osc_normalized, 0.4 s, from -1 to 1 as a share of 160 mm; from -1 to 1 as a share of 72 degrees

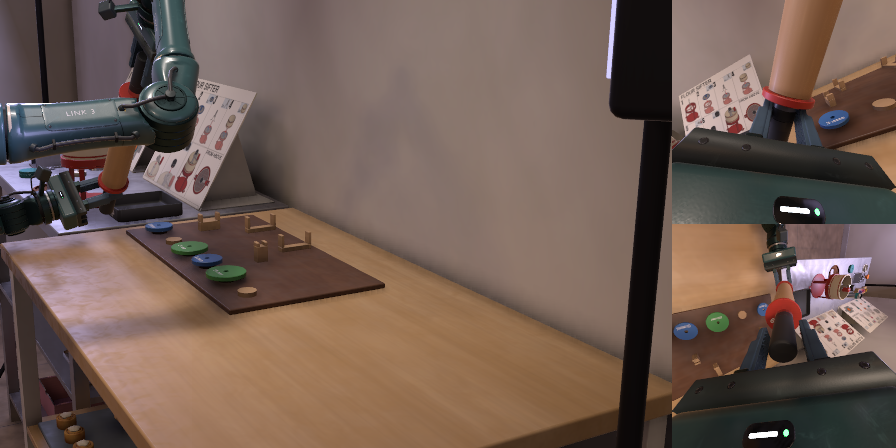R 538 -188 355, 32 53 -78, 31 72 62, 42. L 647 -14 101, 80 -57 19, -35 -70 -62, 30. Base. Camera -820 -1267 508, 86 44 -25, 45 -89 0

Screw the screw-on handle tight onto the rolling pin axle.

[0.001, -0.002, 0.002, -0.004, -0.007, 0.011, 0.68, 0.000, 0.000, 0.000, 0.000, 0.000, 0.000, 0.68, 0.000, 0.000, 0.000]
